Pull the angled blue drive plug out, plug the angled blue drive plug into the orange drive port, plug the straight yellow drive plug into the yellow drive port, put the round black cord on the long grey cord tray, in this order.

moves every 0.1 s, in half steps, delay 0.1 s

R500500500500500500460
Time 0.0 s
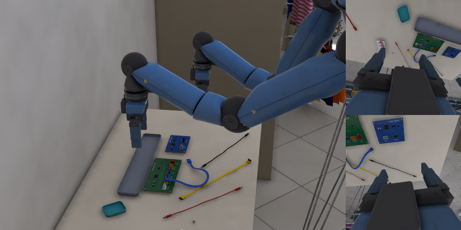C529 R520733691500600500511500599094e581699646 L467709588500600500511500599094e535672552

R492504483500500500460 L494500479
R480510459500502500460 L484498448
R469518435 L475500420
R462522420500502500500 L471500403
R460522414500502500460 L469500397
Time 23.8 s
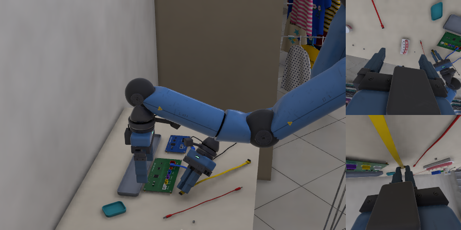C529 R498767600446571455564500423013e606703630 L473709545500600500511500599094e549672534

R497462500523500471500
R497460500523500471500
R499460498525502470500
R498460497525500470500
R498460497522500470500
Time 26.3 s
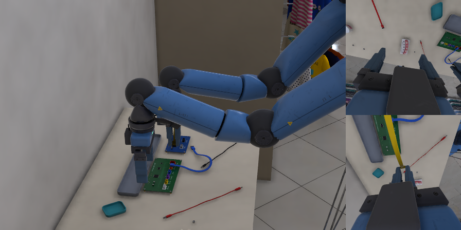C529 R492727607500600506600500494013e570682619 L473709545500600500511500599094e549672534

R496502514502464499500
R494502512500464500500
R494504512500464500500
R494502512500464500500
R494502512500464500500
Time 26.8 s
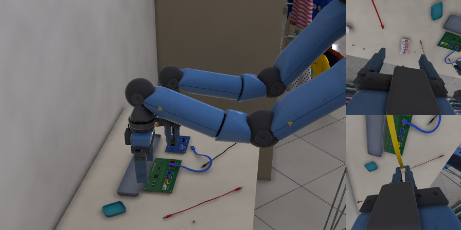C529 R491728610499600506596500529013e569682620 L473709545500600500511500599094e549672534

R494502512500464500500
R494502512501464502500
R494502512501464502500
R497502512500464500500
R496502511500464500500
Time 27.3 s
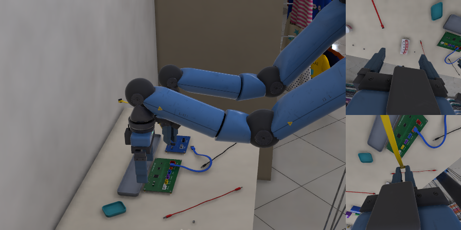C529 R489729614496600506580500560013e570682622 L473709545500600500511500599094e549672534

R494502512500462500500
R494502512500462500500
R494502512500464500500
R494502512501464502500
R494502512501464502500
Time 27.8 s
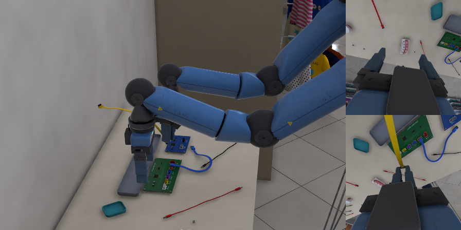C529 R487730617495600504554500584013e569682624 L473709545500600500511500599094e549672534

R496506511501464502500
R496514511501466504500
R497540510503472513500
R498564507506480521500
R501572504507490525500
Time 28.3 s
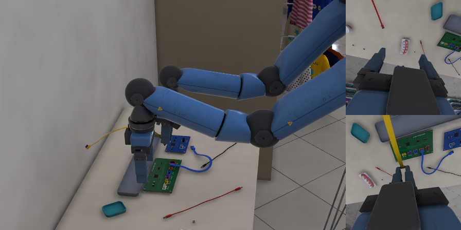C529 R486734620489599503524500597013e572684625 L473709545500600500511500599094e549672534

R503572500506496526500
R503572498504498527500
R502572499506500526500
R502566499504502525500
R502554499504502525500
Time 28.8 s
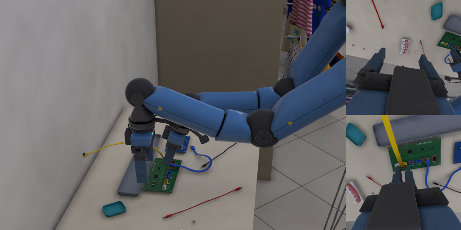C529 R486755620466594507519499598013e585694625 L473709545500600500511500599094e549672534

R504542499504500525500
R504534499504500525500
R502528499503500523500
R502524499502500519500
R502514499502500512500
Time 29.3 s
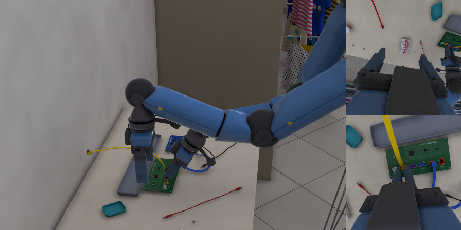C529 R486766620446583511519500598013e595699625 L473709545500600500511500599094e549672534

R500504500
hold
hold
hold
hold
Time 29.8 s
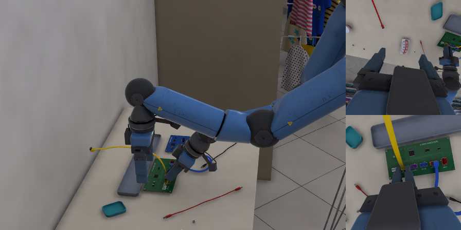C529 R487768620442581511519500598013e597700625 L473709545500600500511500599094e549672534

hold
R501498502
hold
hold
hold
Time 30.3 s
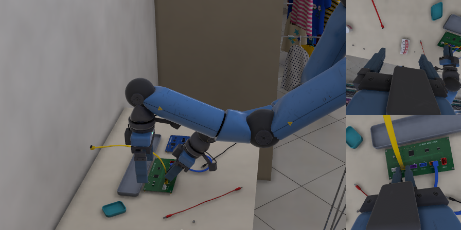C529 R487768620442581511519500598013e597700626 L473709545500600500511500599094e549672534

hold
hold
hold
hold
hold
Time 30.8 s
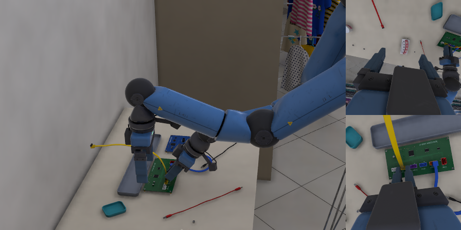C529 R487768620442581511519500598013e597700626 L473709545500600500511500599094e549672534

hold
hold
hold
hold
hold
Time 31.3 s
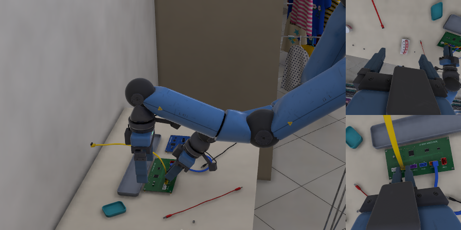C529 R487768620442581511519500598013e597700626 L473709545500600500511500599094e549672534

hold
hold
hold
hold
hold
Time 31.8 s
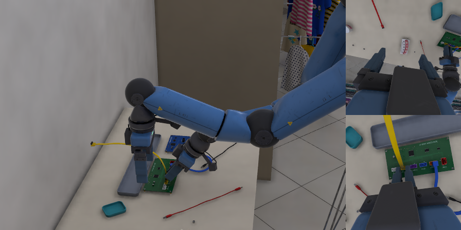C529 R487768620442581511519500598013e597700626 L473709545500600500511500599094e549672534

hold
hold
hold
hold
hold
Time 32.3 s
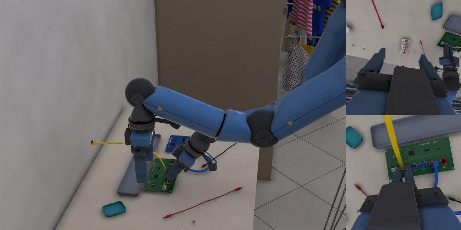C529 R487768620442581511519500598013e597700626 L473709545500600500511500599094e549672534

hold
hold
hold
hold
hold
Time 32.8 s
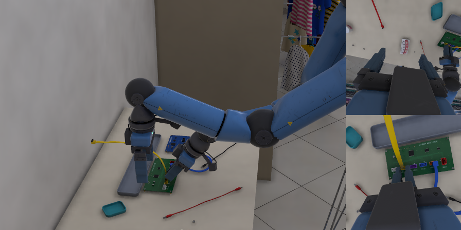C529 R487768620442581511519500598013e597700626 L473709545500600500511500599094e549672534

hold
hold
hold
hold
hold
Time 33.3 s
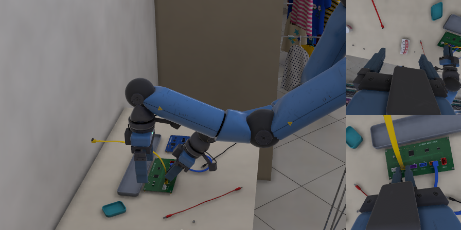C529 R487768620442581511519500598013e597700626 L473709545500600500511500599094e549672534

hold
hold
hold
hold
hold
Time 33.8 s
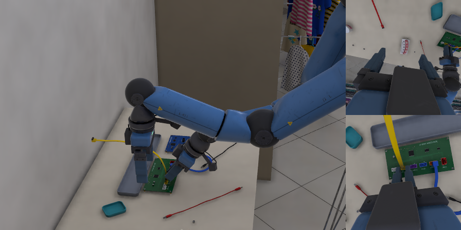C529 R487768620442581511519500598013e597700626 L473709545500600500511500599094e549672534

hold
hold
hold
hold
hold
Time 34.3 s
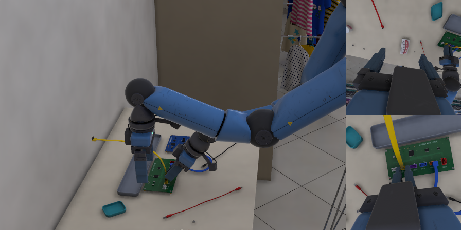C529 R487768620442581511519500598013e597700626 L473709545500600500511500599094e549672534

hold
hold
hold
hold
R500508500
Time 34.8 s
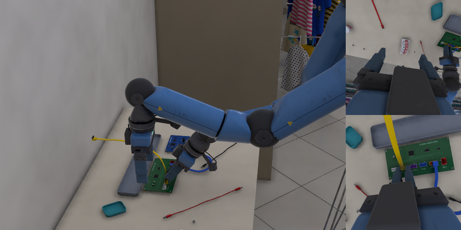C529 R487768620442581511519500598013e597700626 L473709545500600500511500599094e549672534

R500516500502500499500
R500516500
R500518500
R500522500
R503526500
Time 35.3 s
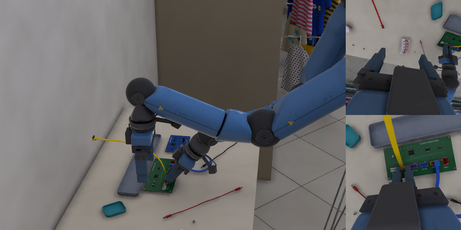C529 R486771620441580512519500598013e596699625 L474709545500600500511500599094e549672534

R503526500
hold
hold
hold
R503506500
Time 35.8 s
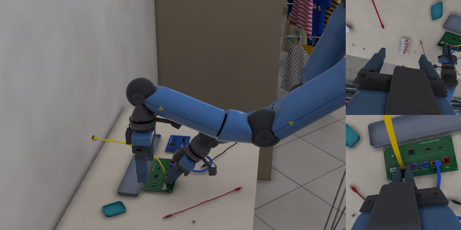C529 R486772620440579512519500598013e596699625 L474709545500600500511500599094e549672534

R503496500
R503494500
R502494499
hold
hold
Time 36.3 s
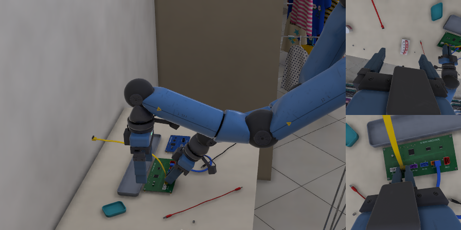C529 R486771620443581512519499598013e595699625 L473709545500600500511500599094e549672534

R502494499498500501512
hold
R502494499501500502500
hold
R506496501
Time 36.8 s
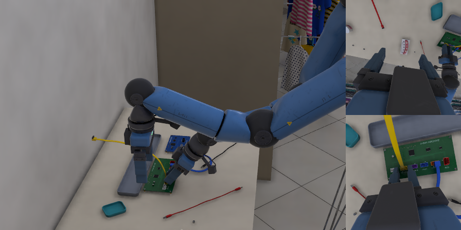C529 R486771620442581512519500598025e596699625 L473709545500600500511500599094e549672534

R510480500
R516462498
R520452497
R522448495
R522452495
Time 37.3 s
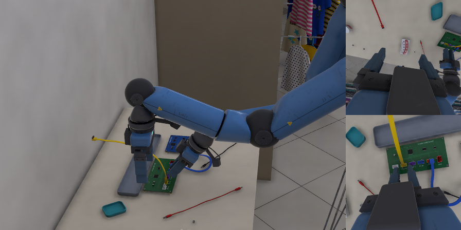C529 R490762620442581512519500598025e601701626 L473710545500600500511500599094e549672534

R517462496
R509478498
R502494499
hold
hold
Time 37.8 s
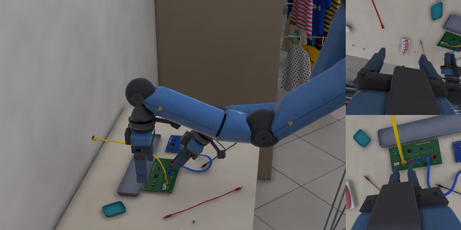C529 R493755619442581512519499598025e606703626 L473709545500600500511500599094e549672534

R518488519499492496503
R538476541497484490500
R555482559499478486500
R565494569500474484500
R569502573499472483500
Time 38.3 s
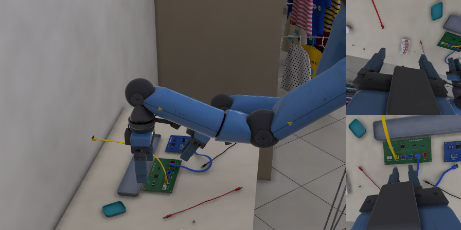C529 R502752629448585504506499600028e611704629 L473709545500600500511500599094e549672534

R567504574501472482500
R566504573502472483500
R567504572503470482500
R567502574503472482500
R568502576503472482500
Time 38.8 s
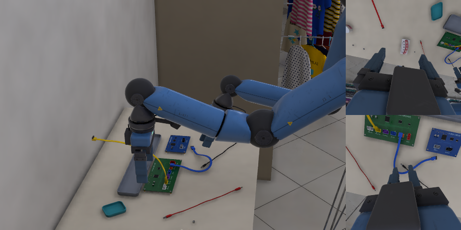C529 R521753649463593492478499598028e619705633 L473709545500600500511500599094e549672534

R568504576506472482500
R568502576508472484500
R568502579509472483500
R568502579509472483500
R568502579509472483500
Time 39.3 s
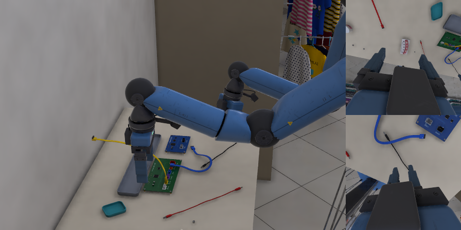C529 R539753670480597490453499588028e620705636 L473709545500600500511500599094e549672534

R568504579510472484500
R568508579513472484500
R565518576513472484500
R558538569512476486500
R549556561510480490500
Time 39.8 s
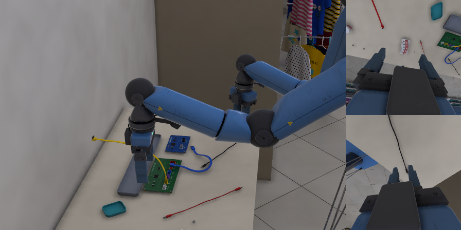C529 R557756691495600496431500572028e620705640 L473709545500600500511500599094e549672534

R534560542508486494500
R520552525506492495500
R510530513
hold
R500500500
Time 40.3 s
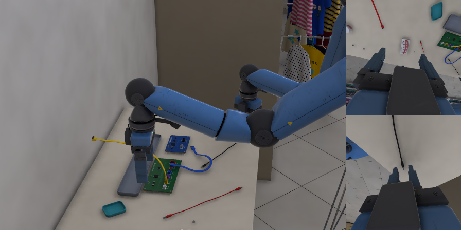C529 R564769699500600500424500566028e620705642 L473709545500600500511500599094e549672534

hold
hold
hold
R500518497500498500500
R502534496
R502534496500498500500
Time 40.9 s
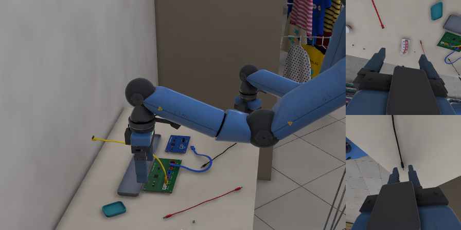C529 R564770699500600500424500565028e620705642 L473709545500600500511500599094e549672534

R502526499
R500516500
hold
hold
R502498499500500500472
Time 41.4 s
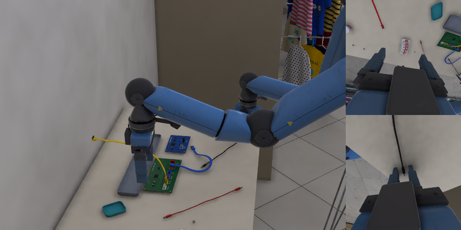C529 R564776698500600500424500564028e619705642 L473709545500600500511500599094e549672534

hold
hold
hold
hold
hold
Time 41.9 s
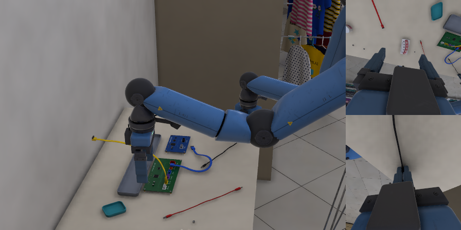C529 R564776698500600500424500564007e620705642 L473709545500600500511500599094e549672534

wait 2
R493470495
R487440487
R480424475
R474418467
R470414465500500500500
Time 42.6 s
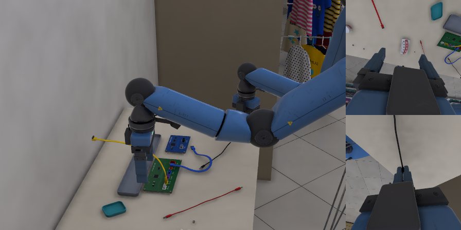C529 R560763694500600501424500564007e620705641 L473709545500600500511500599094e549672534

R470414465500500503500
R471412467501500507500
R472410468504500512500
R474410470508500517500
R475408472510500523500
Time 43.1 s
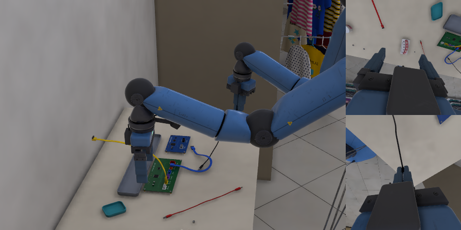C529 R552739685493600504424492564007e619705639 L473710545500600500511500599094e549672534

R476406473513500526500
R479406476515502529500
R479404476516500530500
R480408478515498529500
R482422481512500524500
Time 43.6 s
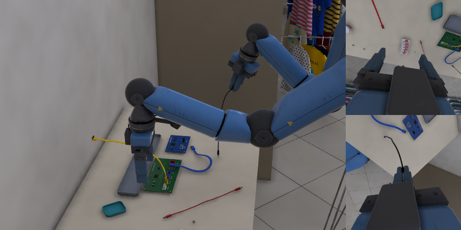C529 R546713678468593517430464561007e621706636 L473709545500600500511500599094e549672534

R488442484509500518500
R494468492506500511500
hold
R498498501
hold
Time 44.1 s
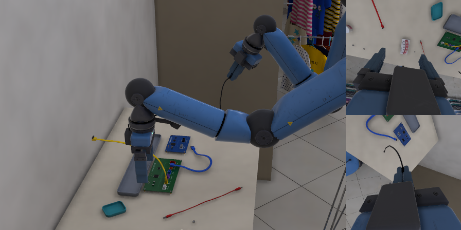C529 R544703676458588522434453559007e621706636 L473709545500600500511500599094e549672534

hold
hold
hold
B503500500
B508499500
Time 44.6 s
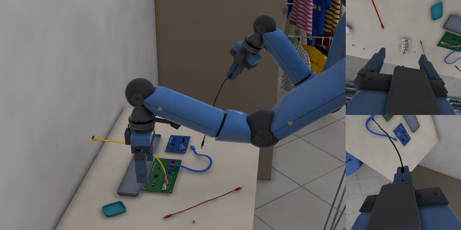C529 R544702676458588522434453559007e621706636 L473709545500600500511500599094e549672534

B513499500
B518498500
B522498500
B525498500
B528498500
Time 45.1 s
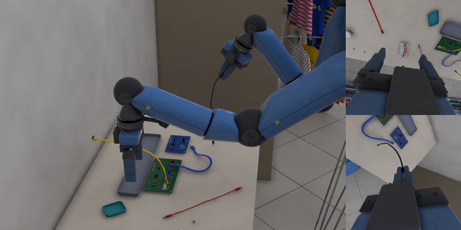C529 R535702677458588522434453559007e613706637 L464709547500600500511500599094e542672535

B531497500
B532497500
B533497499
B533498499
R500500500 B532498500
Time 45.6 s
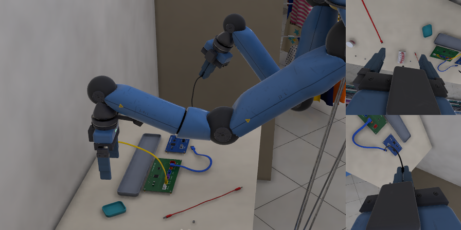C529 R516703681458588522434453559007e593706641 L445709551500600500511500599094e521672539

B530497500
B528497500
B525498500
B521499500
B517499500
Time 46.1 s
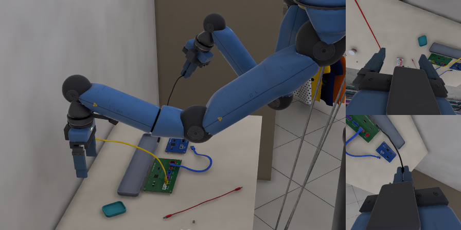C529 R502703684458588522434453559007e581706644 L431710553500600500511500599094e509672542

B513499500
B508499500
hold
hold
hold
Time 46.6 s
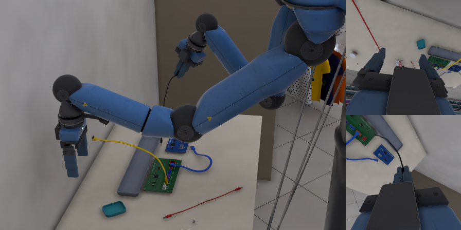C529 R498703685458588522434453559007e575706645 L426710554500600500511500599094e503672543

R502498499
R495500497500498500500
R488500492
R482500484503494500500
R477500477503492500500
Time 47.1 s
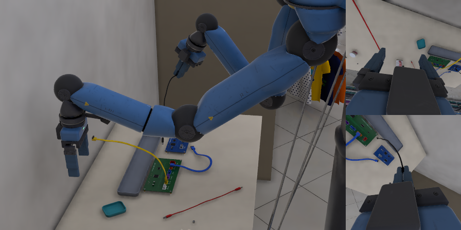C529 R496702683457588522434453558007e574705645 L427710554500600500511500599094e503672543

R469498468503488500500
R460498460504486502500
R451498452505482503500
R444498445505480503500
R436498439507478502500
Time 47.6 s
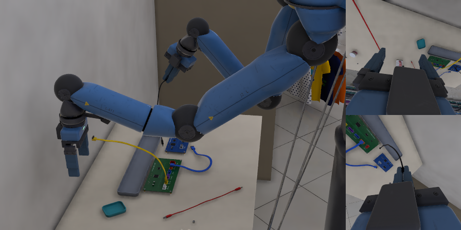C529 R486702673453586520427450546007e571705644 L427709554500600500511500599094e503672543

R429500434507476502500
R432502434507476505500
R436504439505476506500
R445508447504480505500
R453512453504482505500
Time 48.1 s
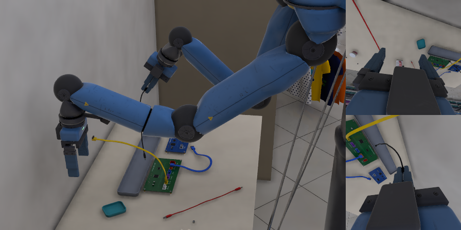C529 R467703655447584515421445526007e562703642 L427709554500600500511500599094e503672543

R460516463502486503500
R469520474502488503500
R479526486501492502500
R488532497500494500500
R499536511499496496500
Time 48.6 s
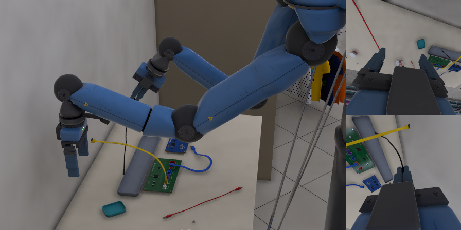C529 R458709648444582511419443516007e559703640 L427710554500600500511500599094e503672543

R506540526499498493500
R510544538498500491500
R512548544497500490500
R513552551498502484500
R515558557498500481500
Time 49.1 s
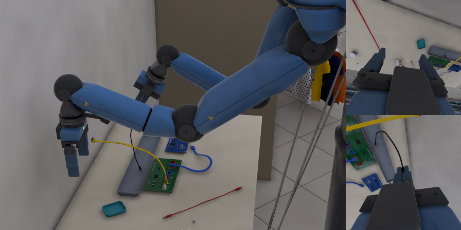C529 R460722657451587508415450516007e561703642 L427709554500600500511500599094e503672543

R517564563497500480500
R517568566496500475500
R517572563496500473500
R517574560496500473500
R517574556494500474500
